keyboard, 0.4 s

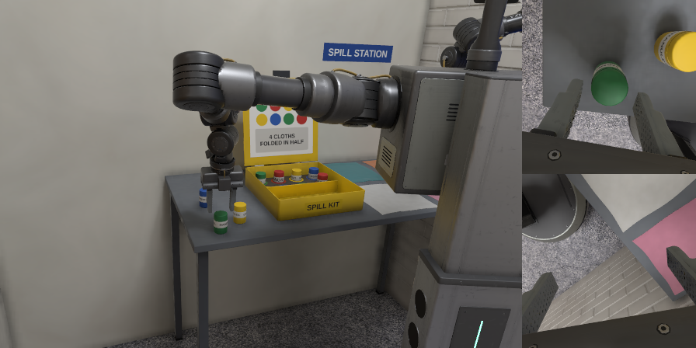R 608 238 1242, 0 100 0, 11 0 99, 110. L -95 459 1013, -4 99 13, 96 0 27, 52. Base. Camera 1340, 1 33 94, 100 -4 0

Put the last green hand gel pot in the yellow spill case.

L> a1 f26 w3
